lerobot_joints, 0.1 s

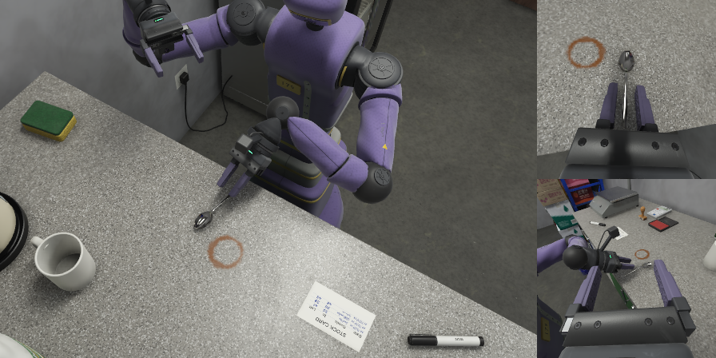R joints 68 48 7 119 -76 82 3, 343 -146 1144, 50 85 -17, 86 -51 1, 68. L joints 87 28 -67 127 -146 97 70, 428 12 964, 82 -18 -54, -21 -98 0, 22. Torso joints 242. Camera 803 267 1786, -45 -21 -87, -50 86 6
{"right_j1.pos": 67.7, "right_j2.pos": 48.0, "right_j3.pos": 7.1, "right_j4.pos": 119.4, "right_j5.pos": -75.5, "right_j6.pos": 81.9, "right_j7.pos": 2.6, "right_grip.pos": 100, "left_j1.pos": 87.0, "left_j2.pos": 28.0, "left_j3.pos": -66.8, "left_j4.pos": 127.4, "left_j5.pos": -145.7, "left_j6.pos": 97.1, "left_j7.pos": 70.2, "left_grip.pos": 32, "t1.pos": 242.4}

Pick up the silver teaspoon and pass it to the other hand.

{"right_j1.pos": 67.7, "right_j2.pos": 48.0, "right_j3.pos": 7.1, "right_j4.pos": 119.5, "right_j5.pos": -75.5, "right_j6.pos": 81.9, "right_j7.pos": 2.7, "right_grip.pos": 100, "left_j1.pos": 84.5, "left_j2.pos": 26.6, "left_j3.pos": -69.2, "left_j4.pos": 123.6, "left_j5.pos": -148.8, "left_j6.pos": 95.3, "left_j7.pos": 70.9, "left_grip.pos": 32, "t1.pos": 242.4}
